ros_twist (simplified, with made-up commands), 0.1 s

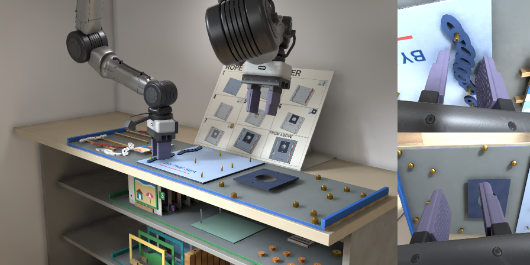R 106 -283 217, -26 -5 -97, -17 99 0, 36. L 136 111 31, -1 1 -100, 33 94 0, 33. Base. Camera -747 -977 415, 67 71 -22, 72 -69 0

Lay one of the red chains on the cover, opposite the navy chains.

right_twist: {linear: {x: 0.000, y: 0.000, z: 0.000}, angular: {x: 0.00, y: 0.00, z: 0.00}}
right_gripper: {position: 0.036}
left_twist: {linear: {x: 0.060, y: 0.092, z: 0.073}, angular: {x: 0.00, y: 0.00, z: 0.52}}
left_gripper: {position: 0.033}
cmd_vel: {linear: {x: 0.000, y: 0.000}, angular: {z: 0.00}}
